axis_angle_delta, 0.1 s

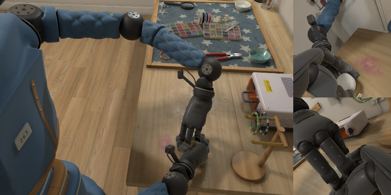R 601 111 28, -26 87 -42, 96 29 1, 39, tips 19 17 124, 26 70 124, 6 75 123, -13 42 57. L 598 114 53, 0 -1 -100, 29 96 0, 34, tips 23 -21 124, 26 -72 125, 6 -70 124, -14 -43 57. Camera 511 -411 742, -7 70 -71, 100 9 -1

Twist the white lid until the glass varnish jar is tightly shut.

right position: 0.1 -0.2 0.0; rotation: -0.14 0.31 0.94 1.2; gripper: 2.4; thumb: 0.1 3.7 -1.1; index: -0.1 -1.6 -0.4; middle: 0.0 -1.5 -0.4; ring: 0.0 -0.1 0.0
left position: -0.3 0.2 -0.4; rotation: 0.31 0.17 -0.93 1.7; gripper: 1.9; thumb: -0.7 -3.2 -1.0; index: -0.2 2.0 -0.6; middle: 0.0 1.6 -0.6; ring: 0.0 0.0 0.0
